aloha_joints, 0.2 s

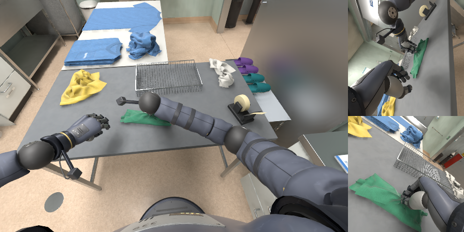R joints 45 5 -64 90 9 -88 72, 551 60 884, 2 10 -99, 99 -13 1, 0, tips 15 40 125, 22 52 126, 4 48 126, -13 47 122, -28 49 109. L joints 14 81 -48 130 5 -19 36, 448 246 927, 52 -1 -86, -55 76 -34, 14, tips 15 -32 124, 21 -62 126, 4 -61 125, -12 -62 122, -27 -64 109. Torso joints 736. Base. Head -6 54. Camera 123 -7 1437, 58 -6 -81, -10 -99 0
[0.243, 1.407, -0.836, 2.265, 0.083, -0.331, 0.631, 0.15, 0.015, -0.032, 0.124, 0.021, -0.062, 0.126, 0.004, -0.061, 0.125, -0.012, -0.062, 0.122, -0.027, -0.064, 0.109, 0.791, 0.088, -1.111, 1.564, 0.156, -1.537, 1.265, 0.00, 0.015, 0.040, 0.125, 0.022, 0.052, 0.126, 0.004, 0.048, 0.126, -0.013, 0.047, 0.122, -0.028, 0.049, 0.109, 0.736, 0.000, 0.000, 0.000, -0.102, 0.948]

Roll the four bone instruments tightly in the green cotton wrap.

[0.243, 1.407, -0.836, 2.265, 0.084, -0.331, 0.630, 0.15, 0.015, -0.032, 0.124, 0.021, -0.062, 0.126, 0.004, -0.061, 0.125, -0.012, -0.062, 0.122, -0.027, -0.064, 0.109, 0.796, 0.088, -1.080, 1.557, 0.183, -1.527, 1.264, 0.00, 0.017, 0.062, 0.117, 0.020, 0.039, 0.121, 0.005, 0.042, 0.123, -0.013, 0.047, 0.122, -0.028, 0.049, 0.109, 0.736, 0.000, 0.000, 0.000, -0.105, 0.947]
